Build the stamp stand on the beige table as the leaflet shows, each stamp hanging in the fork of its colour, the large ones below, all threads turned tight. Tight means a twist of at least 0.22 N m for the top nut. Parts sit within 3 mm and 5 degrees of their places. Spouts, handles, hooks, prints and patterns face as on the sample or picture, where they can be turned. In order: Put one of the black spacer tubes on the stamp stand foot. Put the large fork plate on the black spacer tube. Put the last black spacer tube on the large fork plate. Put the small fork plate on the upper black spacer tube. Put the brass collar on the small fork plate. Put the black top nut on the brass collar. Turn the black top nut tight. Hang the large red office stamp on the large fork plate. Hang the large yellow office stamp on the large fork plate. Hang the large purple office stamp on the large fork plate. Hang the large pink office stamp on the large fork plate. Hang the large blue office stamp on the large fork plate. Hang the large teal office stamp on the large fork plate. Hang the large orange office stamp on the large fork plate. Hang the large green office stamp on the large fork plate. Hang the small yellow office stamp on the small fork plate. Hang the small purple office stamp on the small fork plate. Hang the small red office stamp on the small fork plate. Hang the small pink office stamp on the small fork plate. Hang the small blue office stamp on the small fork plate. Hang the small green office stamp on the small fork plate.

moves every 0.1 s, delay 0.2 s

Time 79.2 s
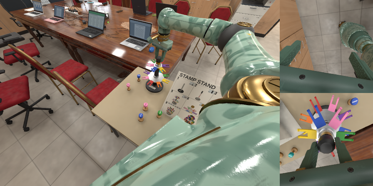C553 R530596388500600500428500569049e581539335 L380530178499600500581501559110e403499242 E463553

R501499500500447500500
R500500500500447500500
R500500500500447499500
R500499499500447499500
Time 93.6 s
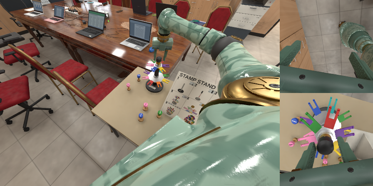C553 R531596388500600500599500489049e580549335 L380530178499600500581501559110e403499242 E463553

R500499499500457500500
R500500499500448499500
R501500500500448499500
R500500500500447500500
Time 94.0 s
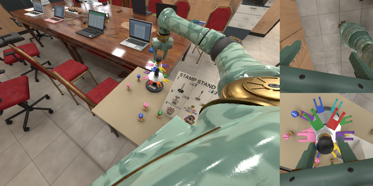C553 R531596388500600500598500519049e580550334 L380530178499600500581501559110e403499242 E463553

R500500500500454500482e500501499
R500500499500490500500
R501499500500529500500
R502499501500549500500
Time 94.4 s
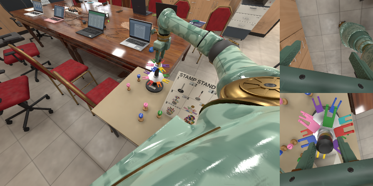C553 R531597388500600500560500580043e579552334 L380530178499600500581501559110e403499242 E463553

R502499501500555500500
R502499502501555500494
R503499502501554500500
R503499502501555500500
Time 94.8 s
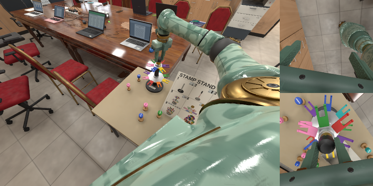C553 R530597388500600500593500536035e579550335 L380530178500600500581501559110e403500243 E463553

R503499502501555500500
R503499502501555500500
R503499502501554500500
R503499502501554500500
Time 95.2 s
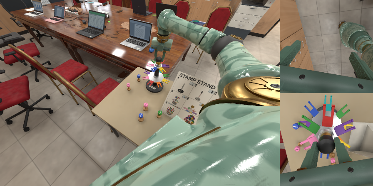C553 R530597388500600499592500460035e580548335 L380530178500600500581501559110e403500243 E463553

R503499502501554500500
R503499501501555500500
R504499501501555500500
R504499501501555500500
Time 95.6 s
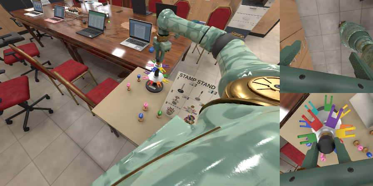C553 R530597388500600499538499408035e580546335 L380530178500600500581501559110e403500243 E463553

R504499501501555500500
R504499501501555500500
R504499501501554500500
R504499501501555499500
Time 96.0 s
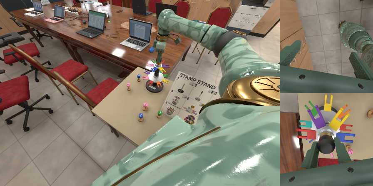C553 R530597388499600499462499408035e580545335 L380530178500600500581501559110e403500242 E463553

R503500501501555499500
R503500500500555500500
R503500500500554500500e502491500
R503500500500554499500
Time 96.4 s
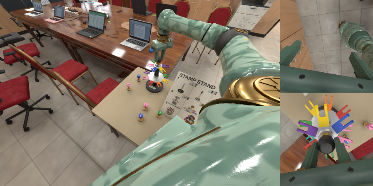C553 R530597388499600500408499461035e581543335 L380530178500600500581501559110e403500243 E463553

R503500500500554500500
R503500500500554500500
R503500500500555500500
R503500500500555500500
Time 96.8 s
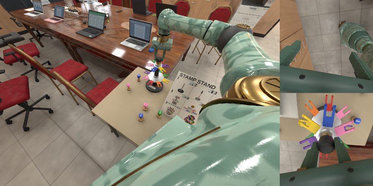C553 R530597388500600500407500536035e581540335 L380530178500600500581501559110e403499242 E463553

R503500500500547500500
R503500500500511500500
R502500501500473500514
R502500501500452500500
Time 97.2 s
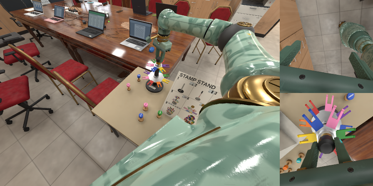C553 R530597388500600500456500590035e581539335 L380530178500600500581501559110e403499242 E463553

R502500500500448500500
R501499499500447499500
R500499499500447499500
R500499500500447500500
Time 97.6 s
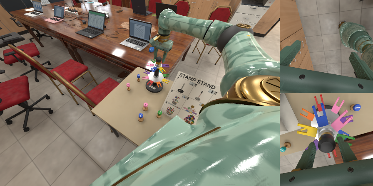C553 R531597388500600500415500553049e581540335 L380530178499600500581501559110e403499242 E463553

R500500500500447500500
R501500500500447500500
R500499500500451500500
R500499500500469499500
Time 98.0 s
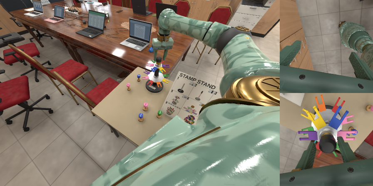C553 R531597388500600500403500478049e581542335 L380530178499600500581501559110e403499242 E463553

R500500499500488499500
R500500499500498500500
hold
R501500500500497500500
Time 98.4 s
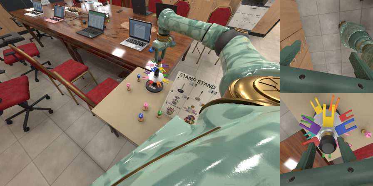C553 R531597388500600500423500436049e581544335 L380530178499600500581501559110e403499242 E463553

R501500500500479500500
R500499500500459500500
R500499499500450500500
R500500499500448500500e500501500
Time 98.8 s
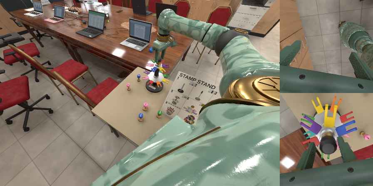C553 R531597388500600500432500427049e581544335 L380530178499600500581501559110e403499242 E463553

R500500500500447499500
R500499500500447499500
R500499500500447500500
R500499500500448500500
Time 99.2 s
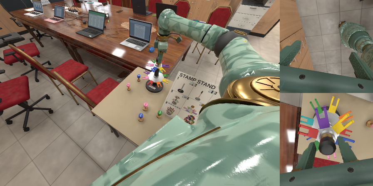C553 R531597388500600500501500400049e580545335 L380530178499600500581501559110e403499242 E463553

R500499500500448500500
R500500499500447500500
R500500499500447500500
R501500500500447499500
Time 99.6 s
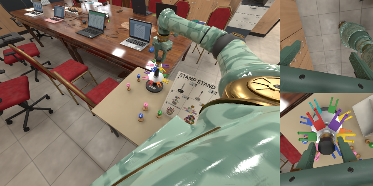C553 R531597388500600500571500429049e580547335 L380530178499600500581501559110e403500242 E463553

R500499500500447500500
R500499500500447500500
R500500500500448500500
R500500499500448500500
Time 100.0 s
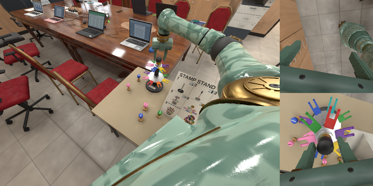C553 R531597388500600500600500500049e580549335 L380530178499600500581501559110e403500242 E463553

R500500499500447500500
R500499500500454500482
R501500500500490500500
R500500500500530500500
